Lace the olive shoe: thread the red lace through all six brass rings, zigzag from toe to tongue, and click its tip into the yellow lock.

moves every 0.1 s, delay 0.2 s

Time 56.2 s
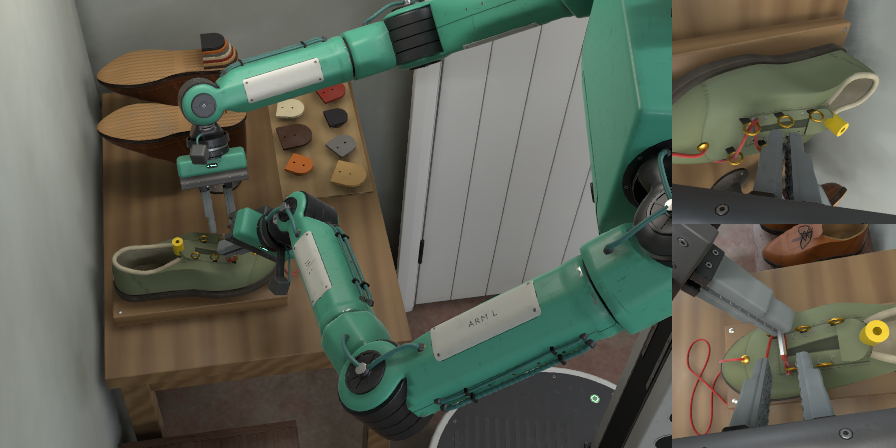C551 R460827515514583446402503479022e541769572 L460829504434570527426434492004e525766404

R502504493
R503505492
R502504493500501500500
hold
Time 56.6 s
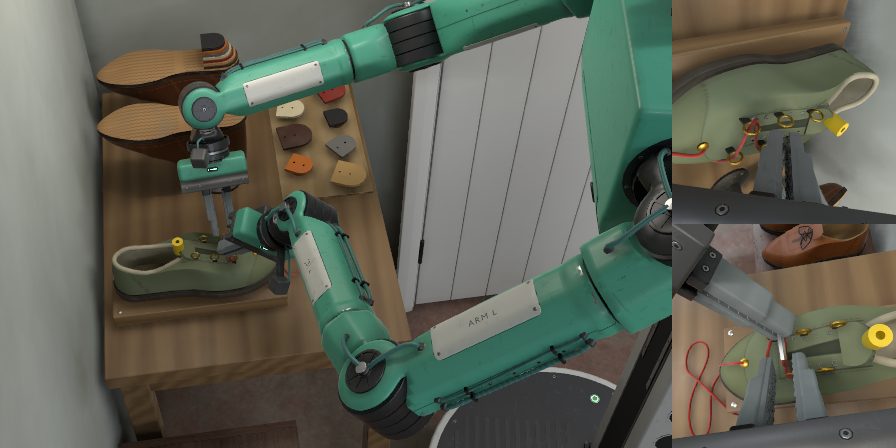C551 R461829513514583446402503479015e541769570 L460829504434570527426434492004e525766404

hold
R501499500
R502499499500500500485
R502499499
hold
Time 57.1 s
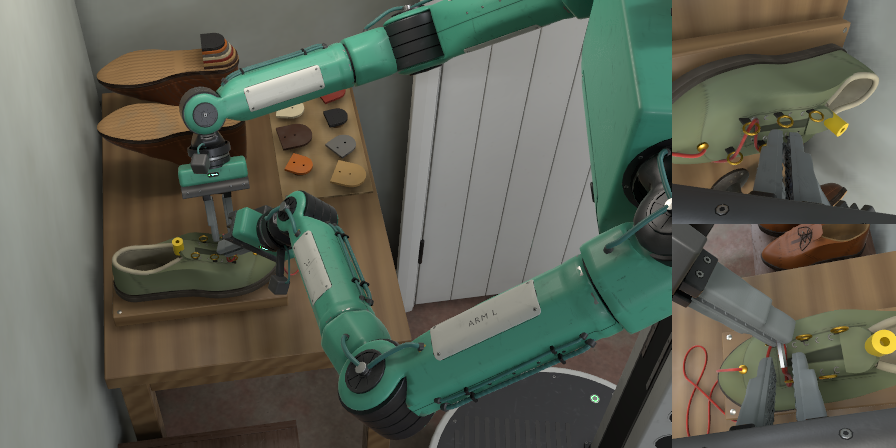C551 R461830512514583446402503480014e541770570 L460829504434570527426434492004e525766404

hold
L501499500501500501512
hold
L501499499500500500500
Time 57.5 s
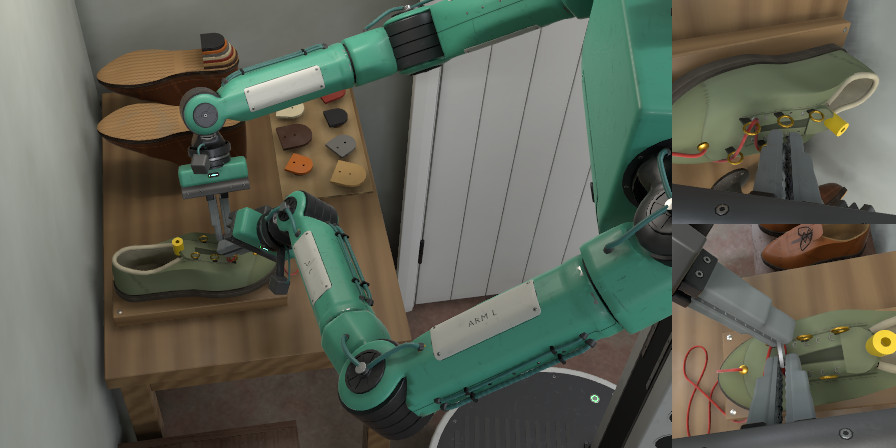C551 R461830512514583446402503480004e541770570 L460829504434570528426433492009e526766404

L501499499
R500498501502500502500 L502498496
R498498503506501506500 L504497490501500499500e498496491
R497497505510503509500 L503498487503501497510
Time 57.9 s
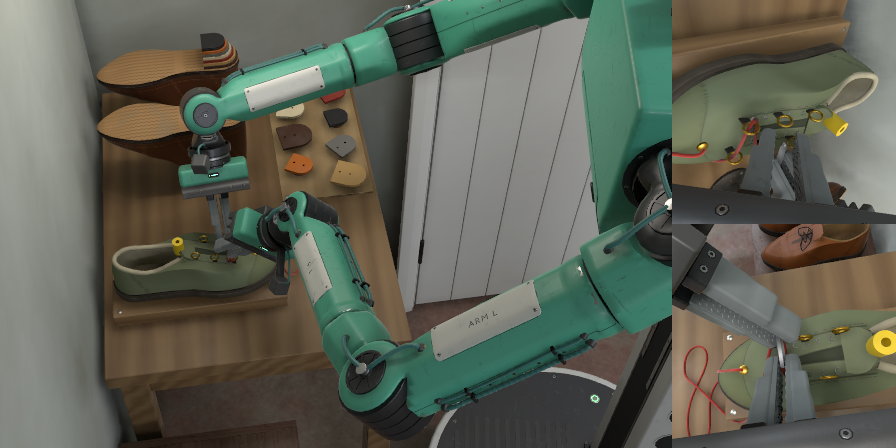C551 R461830512513584447402503480004e542770570 L461829504434570527426433492016e526766403

R497497505513504511500 L501500489507502494500
R496496506514504512500 L499502492509503491500
R496497505514503512500e500495510 L499502494510504490500
R496497505514503512500 L498502494510504490500
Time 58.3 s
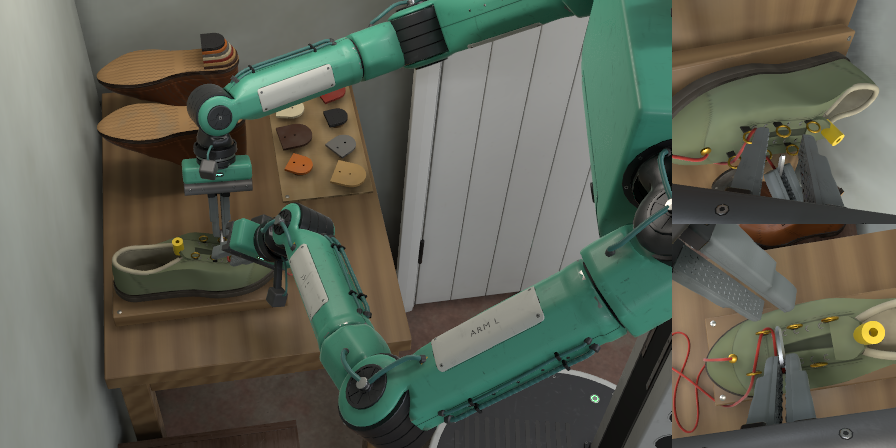C551 R459829514497592462402490484004e544770575 L461829499441573535420440489026e526764397

R497498503514503512500 L498503494510504490500
R499498501514504512500 L498502494510504491500
R501499499514504512500 L499501495510504491500
R501499498513503511500 L499501495509503491500
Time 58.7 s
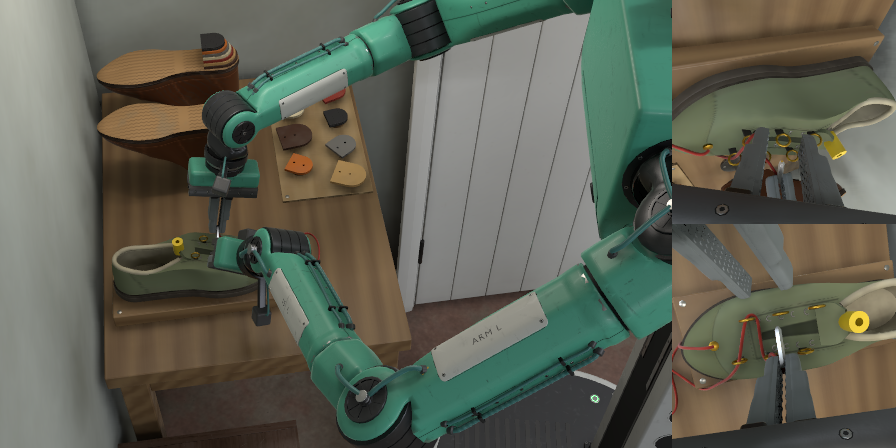C551 R457828516479596482404476486004e545769579 L459830497453574549412454486026e525760391

R501500498510502509500 L499501496508503493500
R501500498507502506500 L500500497505502495500e493488500
hold
L501498500
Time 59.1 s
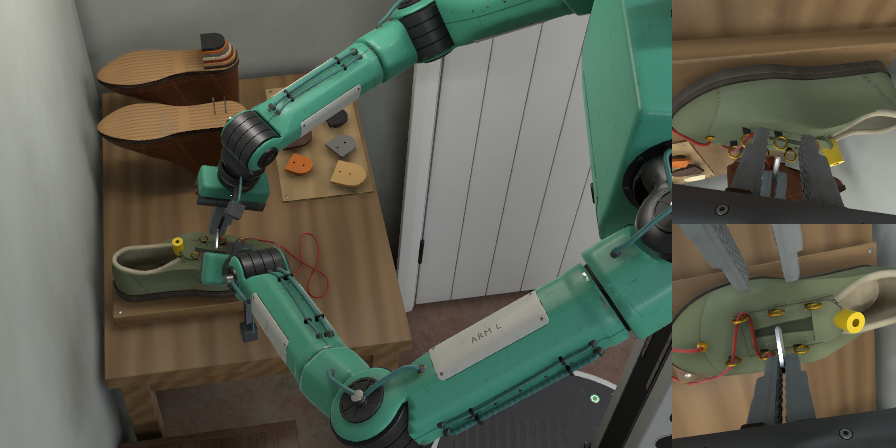C551 R457828515466594497407466485004e545770578 L459831495463572559408465484026e523756389

hold
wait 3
L503499500
hold
L502499500
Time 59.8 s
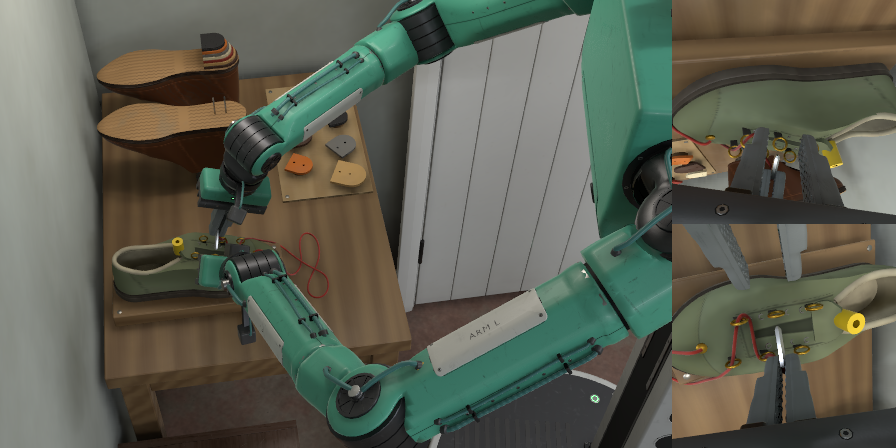C551 R457828515466594498407466485004e545770578 L458831495464572559407466485026e522755389

hold
hold
R500502498 L501501502505502501489
R499505495 L500502503508503502500
R500506492499499500500 L499504502507502501500
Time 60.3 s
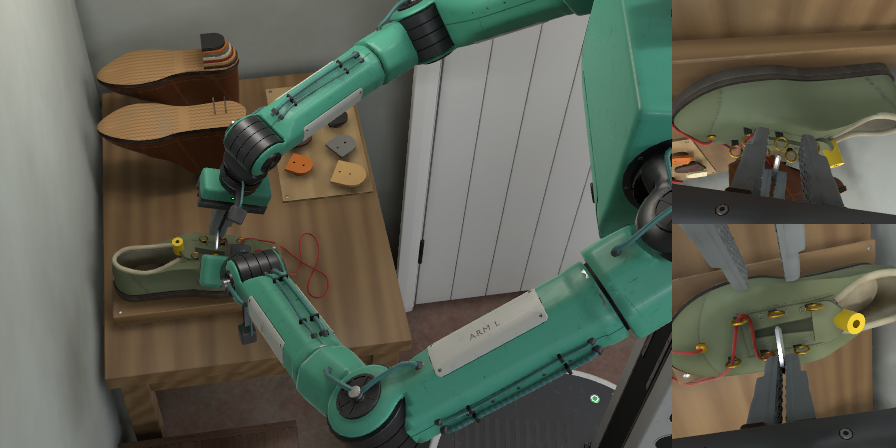C551 R457829515466594498407466485004e545770577 L459831495464572560407466485026e522755389

R500505491498499500500 L498503503
R500505492492497499500 L499504505497499500500
R500505493486495498500 L499503506490497499500
R500504495483494498500 L500502507485495498500
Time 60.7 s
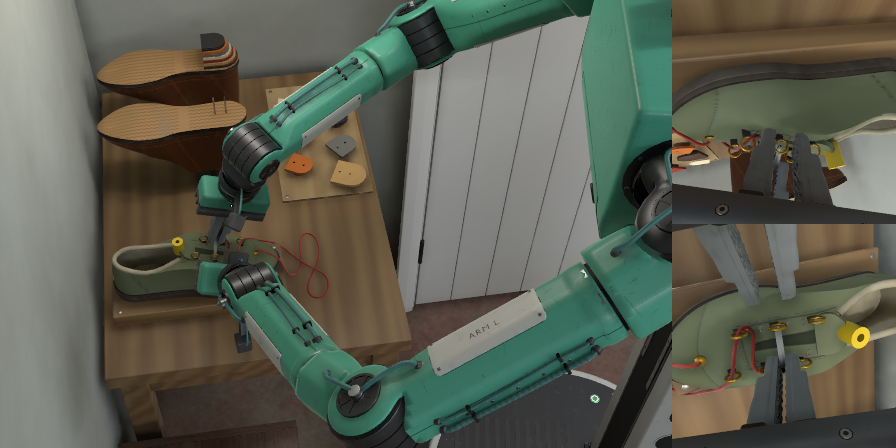C551 R456831512466594495407466484004e546772575 L457833496464566566407466484015e522756390

R500503495482493497500 L499501506482493497500
R501503495482493497500e504502504 L500500505481492497500
R501501495483494498500 L500499504482493498500
R500500497489496499500 L500499502489496499500
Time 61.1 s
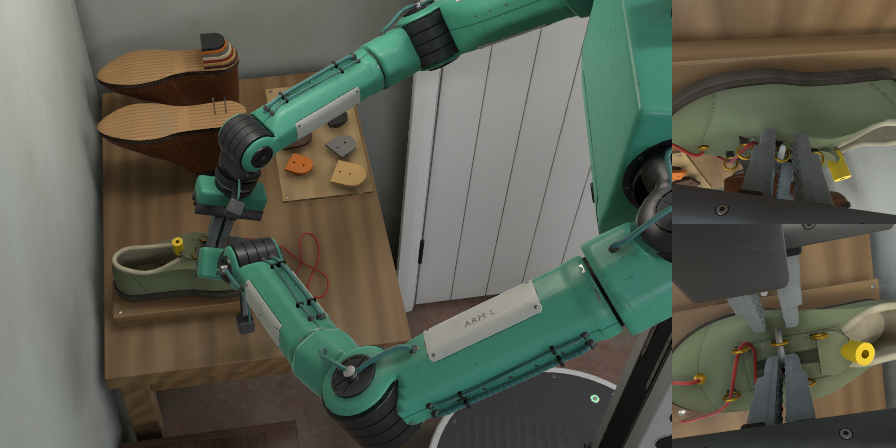C551 R456834509472591470407466484004e549774578 L457834499463580547407466485015e519755400

R501499498495498499500
hold
R501499498
L501499500500500500485
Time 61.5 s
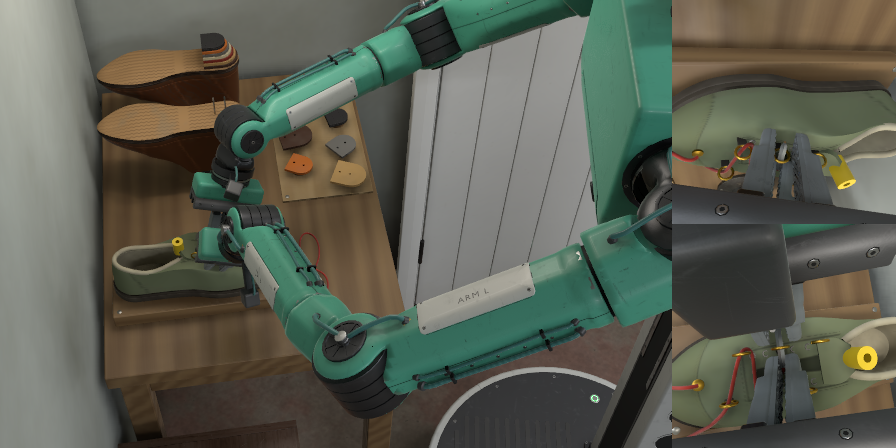C551 R456834509476586456407466484004e550774579 L456835500462586534407466484015e518753405

L501499500
hold
hold
hold
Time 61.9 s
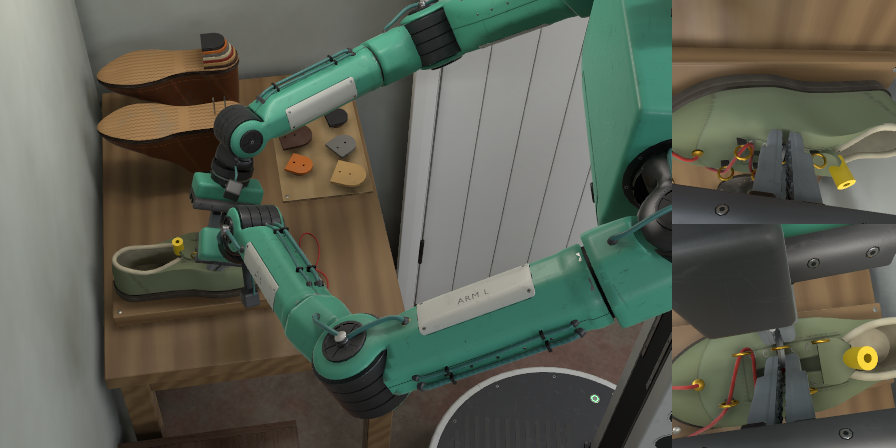C551 R456834509476587456407466484004e550774578 L456835500462586534407466484004e518753405

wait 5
R501499498500500500511 L501499498
hold
hold
hold
R503497500497499500500 L501498498498499500500
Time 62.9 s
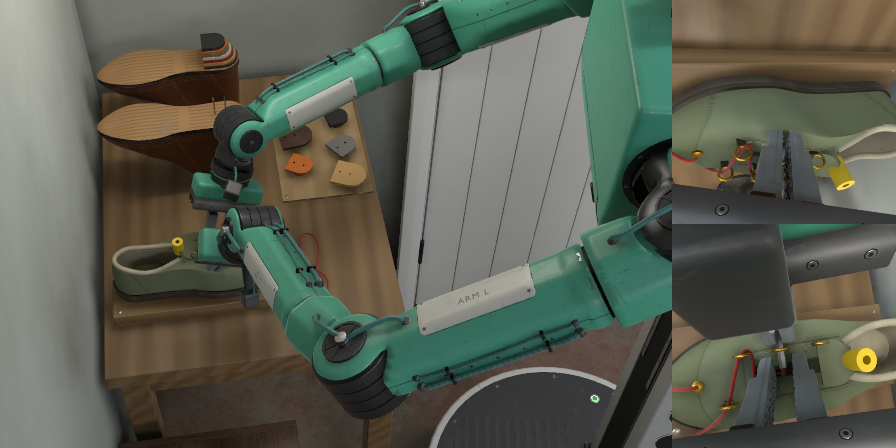C551 R456834508476587456407466484015e549774578 L456835500462586534407466484004e518753405

R504491500493498500500 L502499495496498500500
R505487500490497499500 L503498491494498499500
R506485500489496498500 L504497487492497499500
R505487499493496496507 L504496486491497499500e495490504
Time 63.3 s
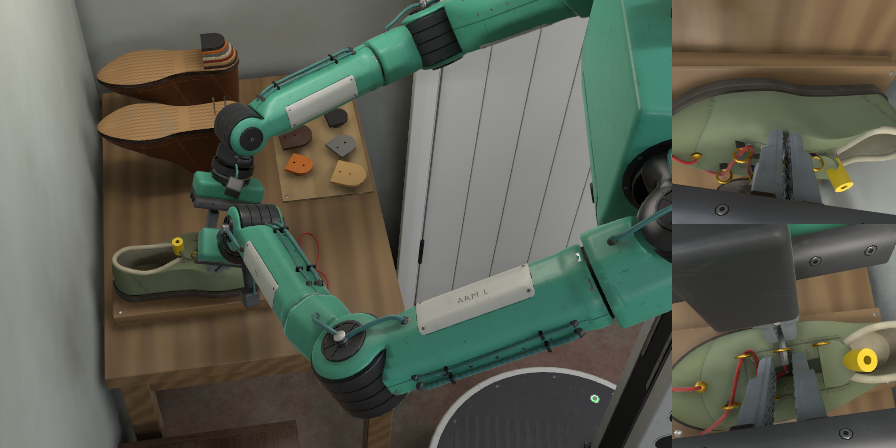C551 R457832508477584450407465485015e551775580 L457835498462588530408465484004e517753405

R503491497501498492500 L505496487490496498500
R501494496507499488500 L504493491491497502500
R501495496509500487500 L503491497494500511500
R502494496509500487500 L502489501497502517500
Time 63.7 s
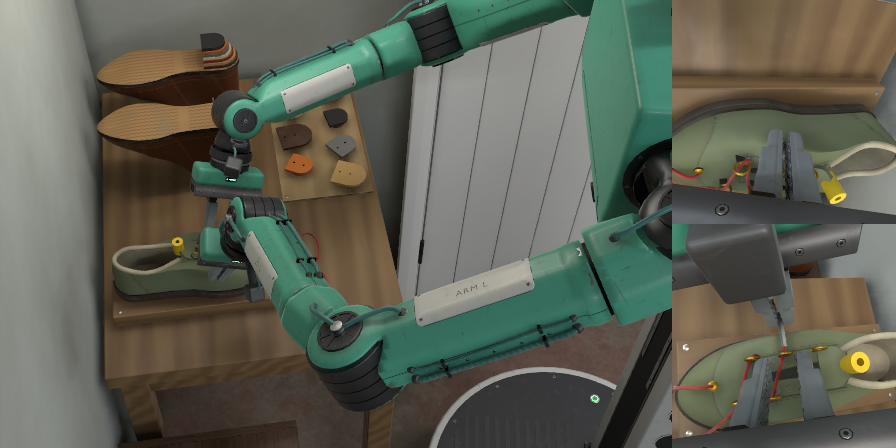C551 R458828508487583445405473483022e547772578 L458833493463591516408465484004e515749406

R502494496508499488500 L502488502498503519500
R502494497508499489500 L503489502498503518500
R502495498507500490500 L503490502498502516500
R501496499505500492500 L502493502499501512500
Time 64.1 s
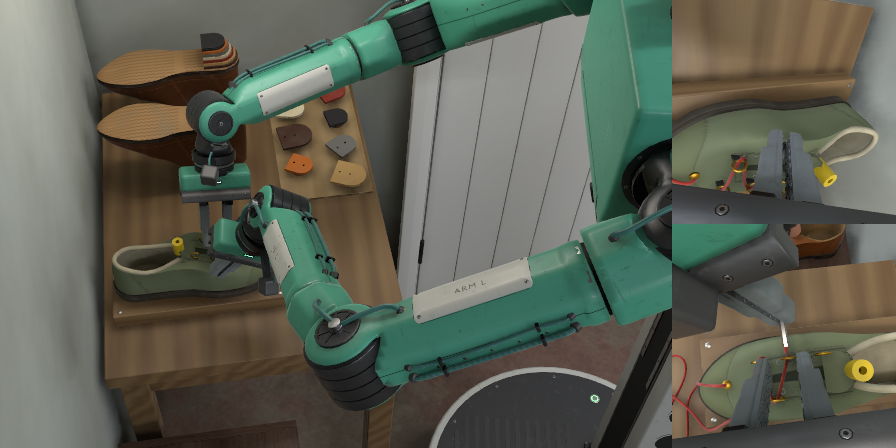C551 R458826506503590456402493480022e539766571 L458829494443581513418444489004e516749405

R501497499
hold
L501498500
hold
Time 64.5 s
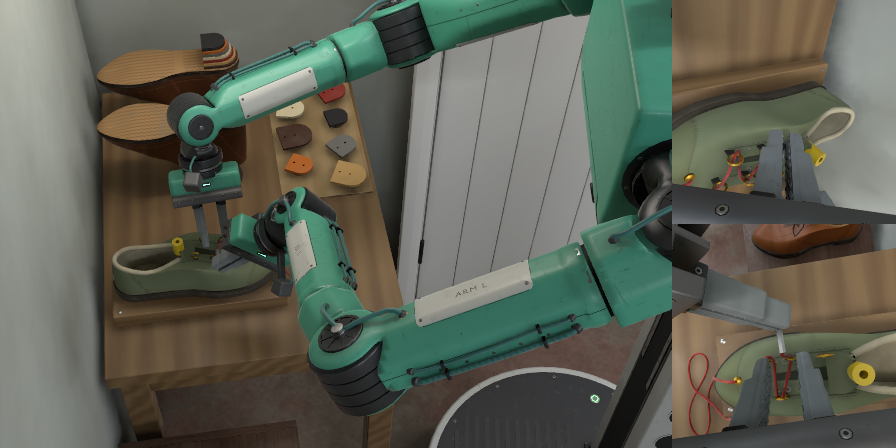C551 R458825506511591461402504480022e536764568 L459827494433573512426433491004e516751405

R501501497501500500493
R502504494
R502506493
R503506494
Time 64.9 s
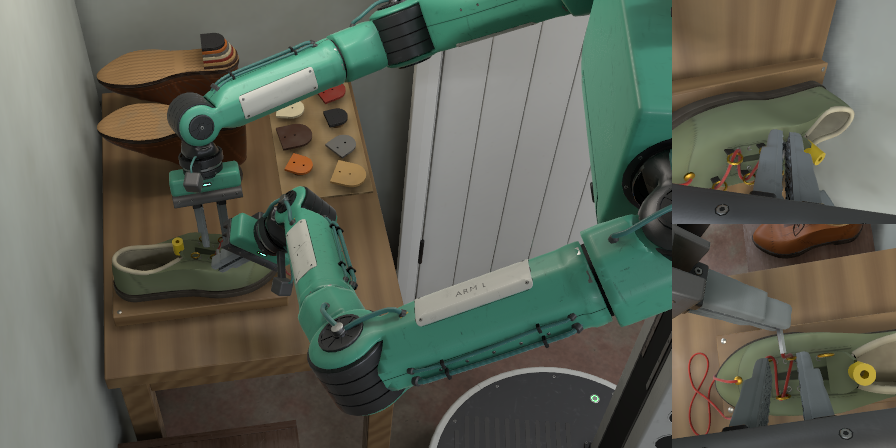C551 R458826505511592462402504480015e536764566 L459827495433573512426433491004e516751405

R502503496
R502501498
hold
R502499499500499501485
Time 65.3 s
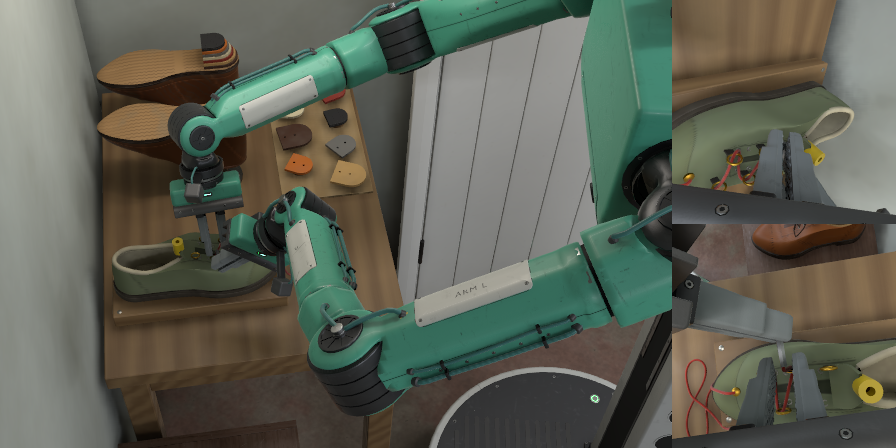C551 R459828503511592462402504480015e536765565 L459827494433573512426433491004e516751405

hold
R501499500500500500500
hold
L501499500500500500512
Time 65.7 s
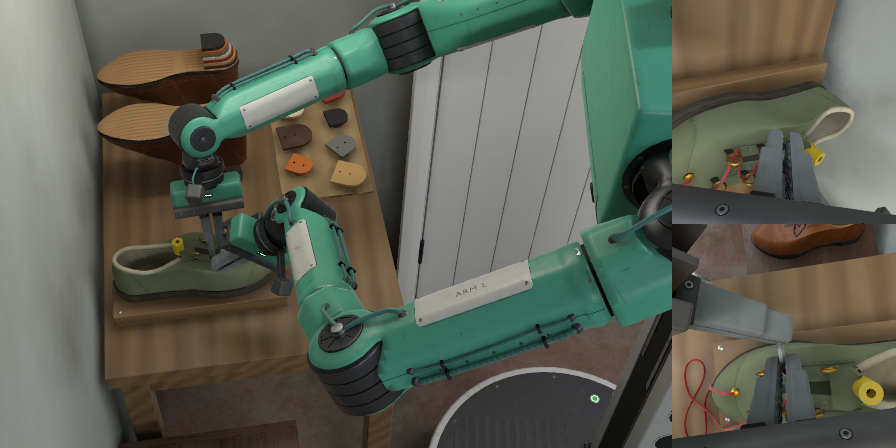C551 R459828503511592462402503479004e536765565 L459827494433573512426433491004e516751405

hold
hold
hold
hold
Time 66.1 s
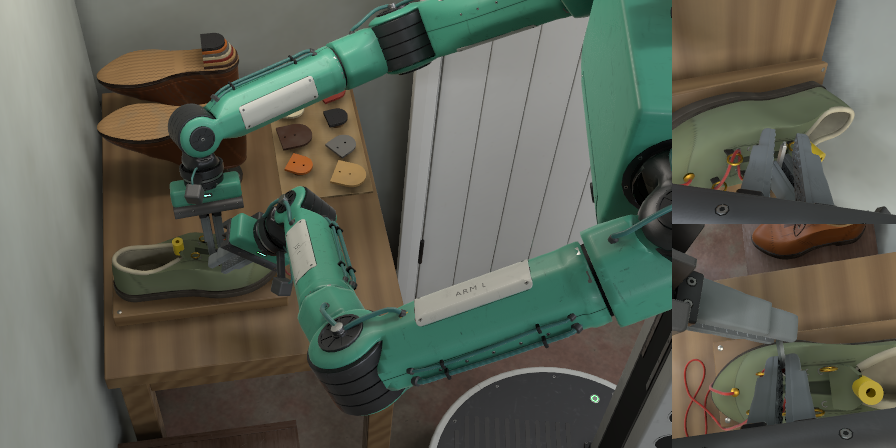C551 R459828503511592462402503479004e536765565 L459827495433573512426433491016e516751405

R500498507500500502500 L503496500501501499500
R498498515499501505500 L504494502502501497510
R497499522499501506500 L501496505504501494500
R497499524499501506500e506499518 L498500509505501492500e497494504
R496498525499501507500 L495501510506501491500
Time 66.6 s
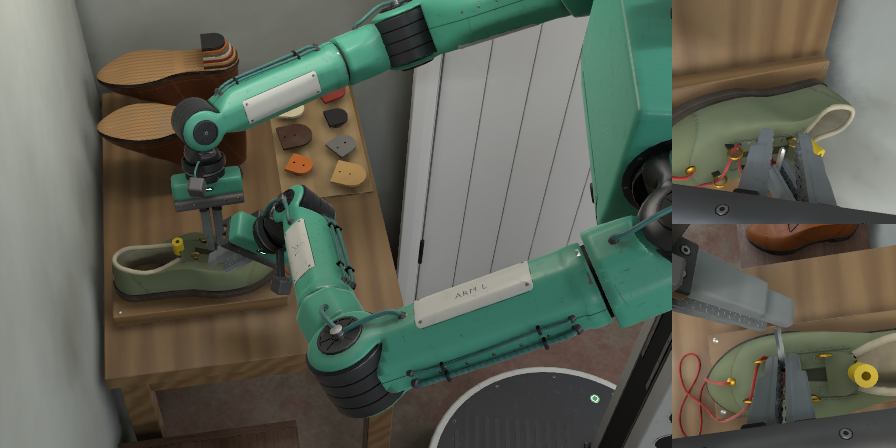C551 R458828508506592461402498480004e538766570 L459826496436575515423437490026e516750404

R496498525499501507500 L494501510506501490500
R496500524499501508500 L495501510506502490500
R494502522498501510500 L495501510506502490500
R493507518498501513500 L496501510506502490500
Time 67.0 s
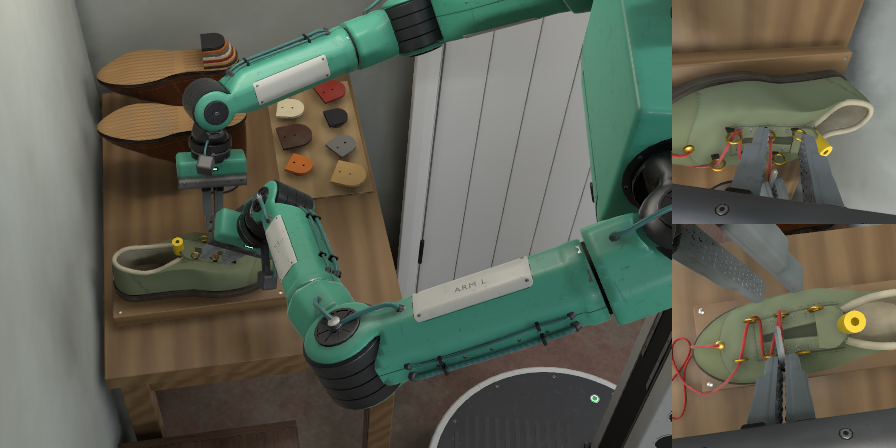C551 R455828519496591459403487482004e542766579 L457827500448582523415449487026e515748406

R491510514498502515500 L495501510506501490500
R491510506498502512500 L496501508505501492500
R492508500499501508500 L498500505504501494500
R495504496 L500499502503501497500
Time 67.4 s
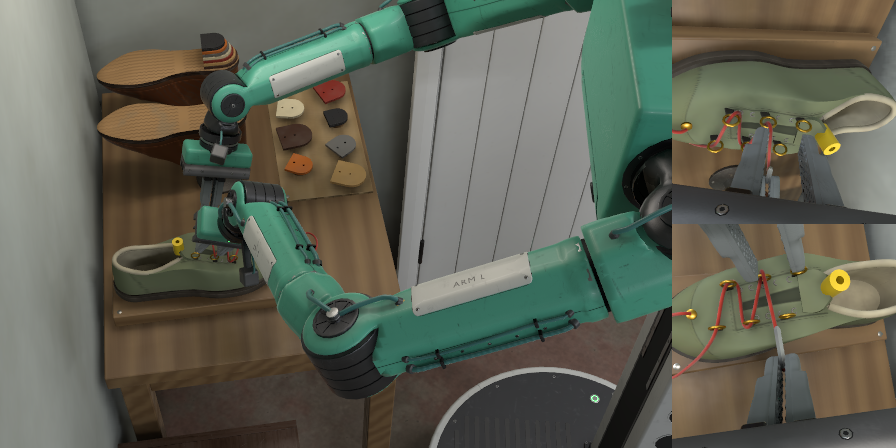C551 R452832525478588457406469484004e549770584 L454828504460586531408463485026e514747409

R499501497500500502500
hold
hold
hold
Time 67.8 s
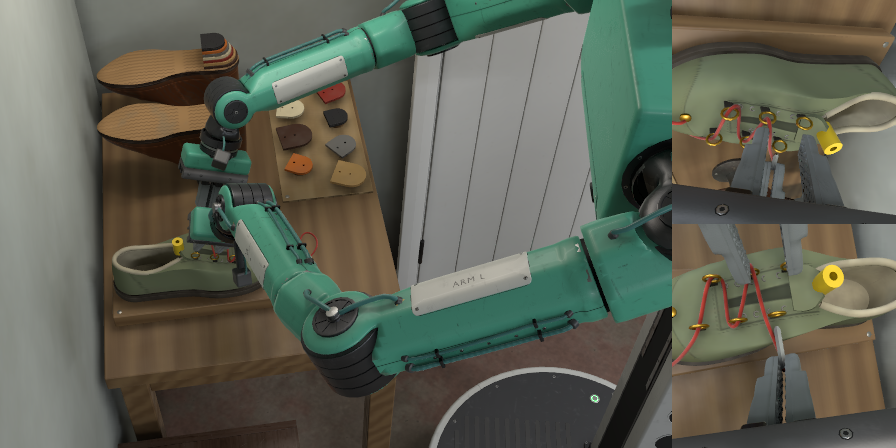C551 R450833524475586456408465484004e549771583 L454828505462586534407466484026e514748409

hold
R500500496 L499502502500500500489
R500501493500500499500 L498505505
R501500489 L497507507
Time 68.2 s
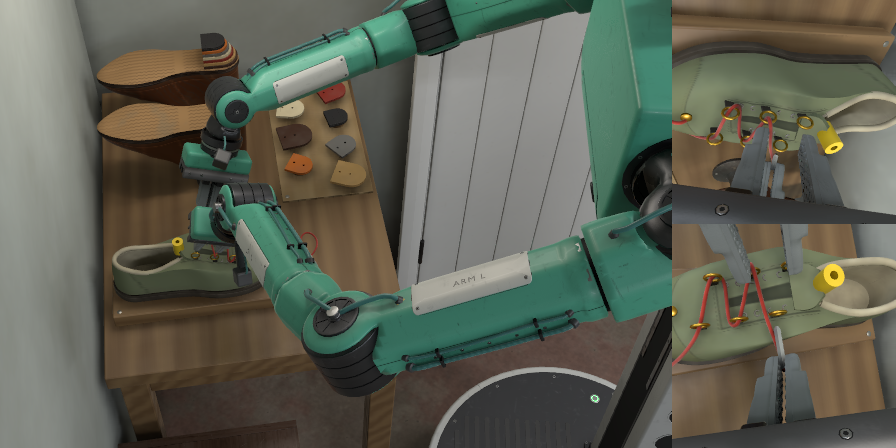C551 R450834524475586456408465484004e549771583 L453828505462586533407466485019e514748410

R503498487 L497508506
R504497485 L498507505
R504497487 L498506503
R503498491 L499503501
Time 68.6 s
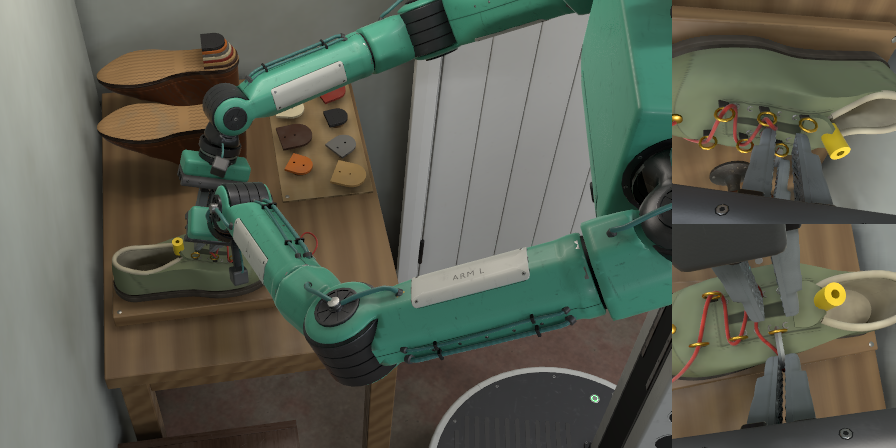C551 R450834519476587456407466484004e548772581 L452832508463586533407466485015e515750414

L501501500
R502499498
L501500499500500500485
hold
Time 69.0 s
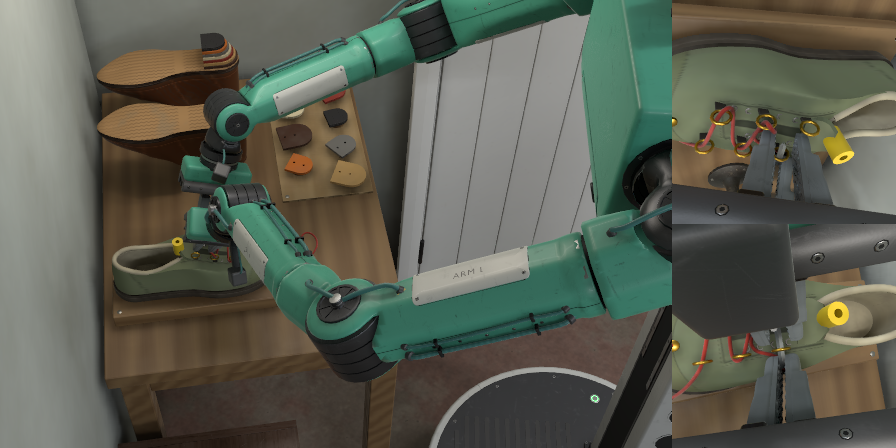C551 R451833517475587456407466485004e548772580 L451833509462586533407466485015e515750415

L500500499
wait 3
R501498499500500500511
hold
hold
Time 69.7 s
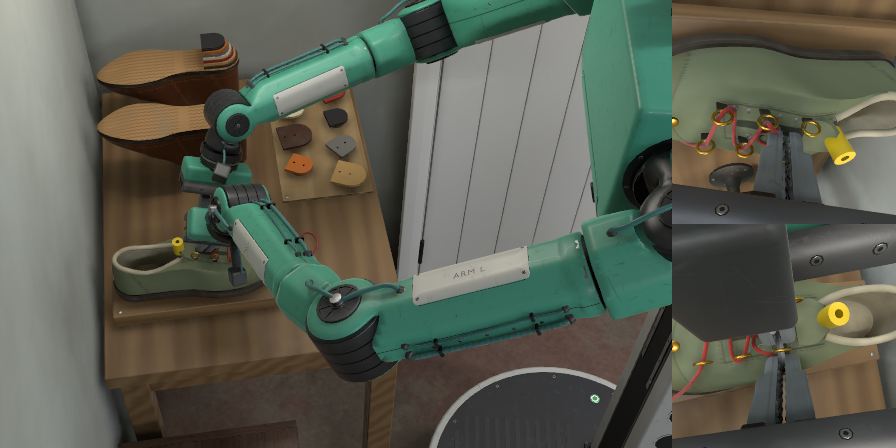C551 R451834517475587457407466485004e548772580 L451833509463586534407466485004e515750415

R501499500
R501498501498499500500 L501499499496499500500
R502495504493497499500 L501498498489496499500
R503492506490496499500 L502497497484494498500e495487531
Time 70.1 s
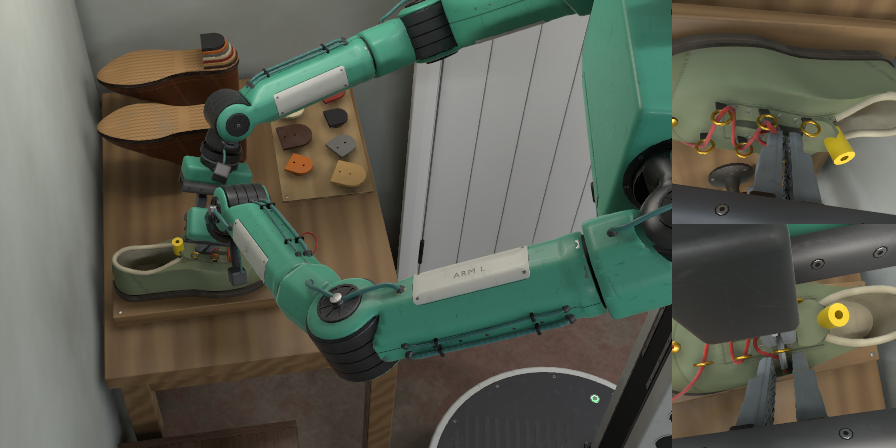C551 R451833517476587456407466485015e548772580 L451833509463587533407466485004e515750416

R503491507489496499500 L503495498482493497500
R503491506489496498507 L503494497482493497500
R502491505489496498500 L504493495482493497500
R502491502492497497500 L504492493485495498500
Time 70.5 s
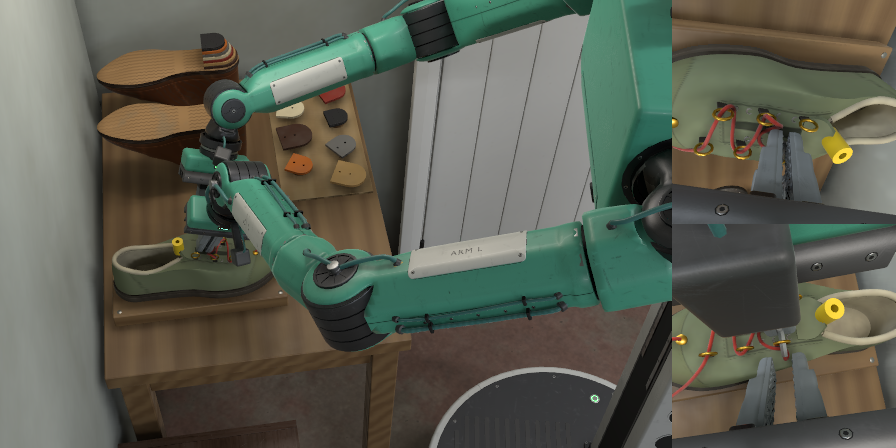C551 R451831519480580443407466484015e550773581 L452832508464593510407466485004e514745429

R503493499498498495500 L505493492
R502494496502499494500e486489494 L504494491
R502494495504500493500 L504494489
R502494495504500493500 L503495491503502503500
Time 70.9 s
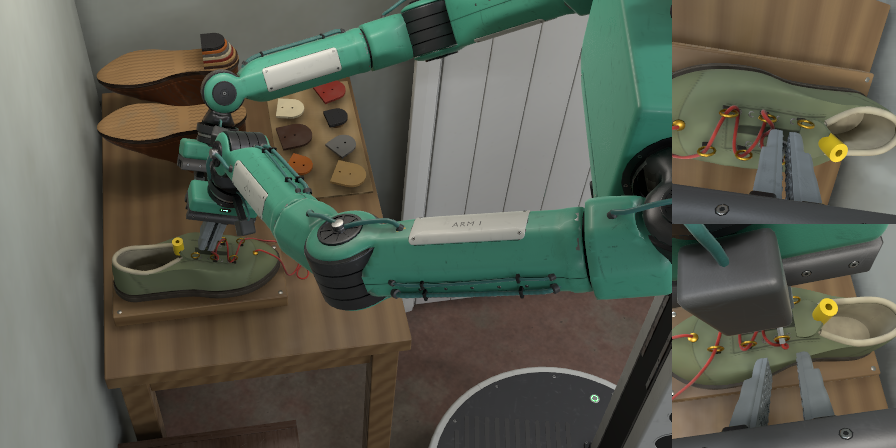C551 R452828521487576436406470483022e547771580 L453830506467594492407466485004e514743434

R502495496504499493500 L501496495506505508500
R502496496504499492500 L500497498508506511500
R502495494504499493500 L501496499508507512500
R502496494504500493500 L501496498508507512500
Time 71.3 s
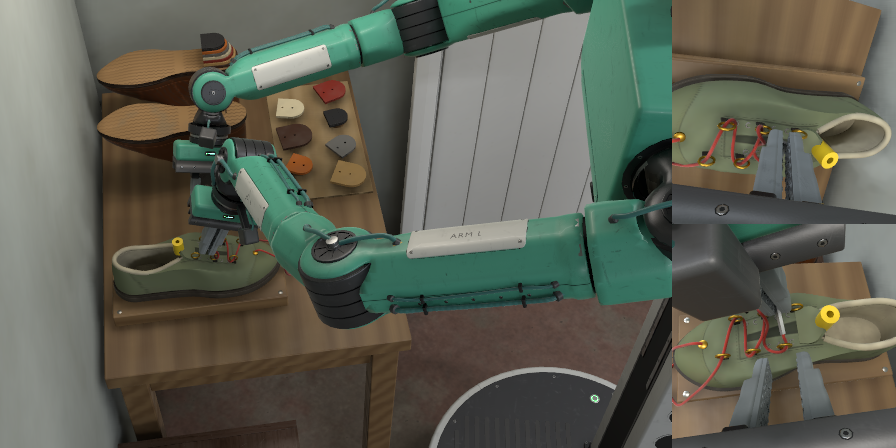C551 R452826519496580440404481481022e543767578 L453828503459591499409460487004e512742424

R502497493504500493500 L501496498508507512500
R502498492504500493500 L501497498508507512500
R501497492504499493500 L500496499508507512500e502505481
R501497492503499493500 L500496499508507511500e503505482
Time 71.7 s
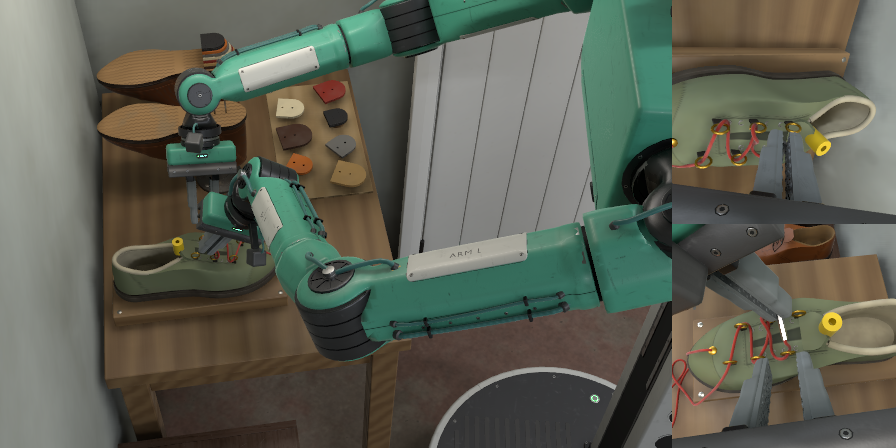C551 R453825517505583445402493480022e538764573 L453827503445582514417445490004e513744414

R502498494503500494500 L501497499507506510500
R503498496503500496500 L502498499505504507500
R502498498
hold
